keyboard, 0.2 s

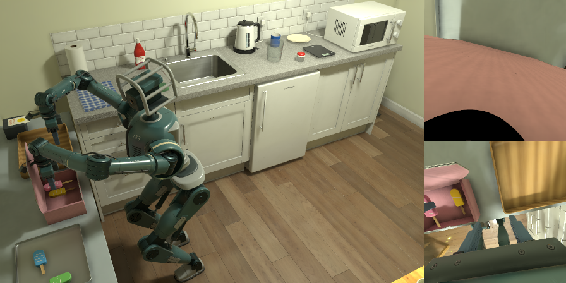R -739 974 1370, 0 100 0, -43 0 90, 59. L -704 1066 1154, -1 100 2, -43 -2 90, 33. Base. Camera 2000, 0 59 81, 100 0 0

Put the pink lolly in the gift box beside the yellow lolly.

L> f21 x2
